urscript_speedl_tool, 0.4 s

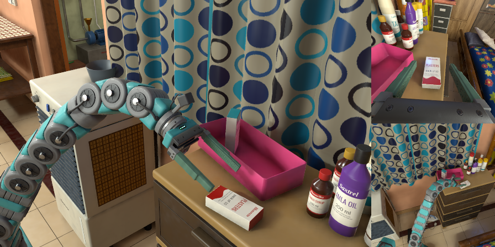R 75 444 587, 68 41 -61, -67 0 -74, 80. Camera 1489, 0 48 88, 100 0 0

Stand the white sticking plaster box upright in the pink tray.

speedl(in_tool([-0.002, 0.001, 0.030, 0.02, -0.04, -0.01]), a=5)
rq_move(10)
